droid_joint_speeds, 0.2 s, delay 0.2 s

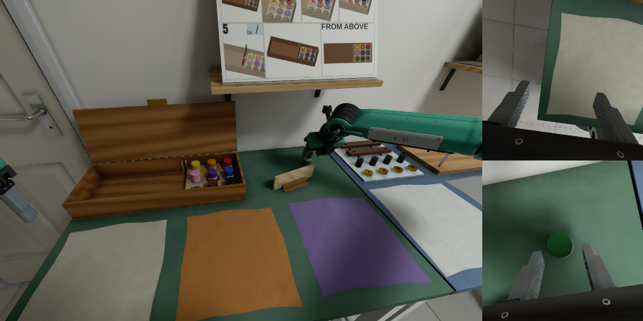R joints 115 62 -119 102 -102 59 -133, 671 -399 58, 50 -2 -87, -5 -100 0, 46. L joints 130 70 -107 120 112 -101 47, 441 353 179, 0 0 -100, -6 -100 0, 76. Torso joints 456. Base. Head -12 36. Camera 140 -18 463, 79 -17 -59, -21 -98 0

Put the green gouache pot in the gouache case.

[-0.02, -0.01, 0.00, -0.03, 0.00, -0.02, -0.01, 0.58, 0.00, 0.00, 0.00, 0.00, 0.00, 0.00, 0.00, 0.31, 0.000, 0.000, 0.000, 0.00, 0.00, 0.00]
